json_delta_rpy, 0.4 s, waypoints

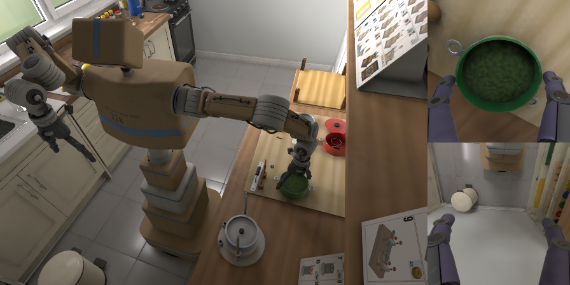R 345 -29 392, 0 0 -100, 0 100 0, 126, tips 0 -74 146, 0 74 147. L 22 680 53, 0 -1 -100, -60 80 -1, 126, tips 0 75 146, 0 -74 147. Base. Camera 651 597 957, -62 -27 -74, -32 94 -7

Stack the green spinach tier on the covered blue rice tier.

{"right": {"position": {"x": 0.0, "y": -0.2, "z": -0.1}}, "left": {"position": {"x": 0.3, "y": -0.4, "z": -5.5}, "rotation": {"roll": 0.2, "pitch": 0.0, "yaw": 0.0}, "thumb": {"thumb_x": 0.0, "thumb_y": -6.0, "thumb_z": 0.0}, "index": {"index_x": 0.0, "index_y": 6.0, "index_z": 0.0}}}
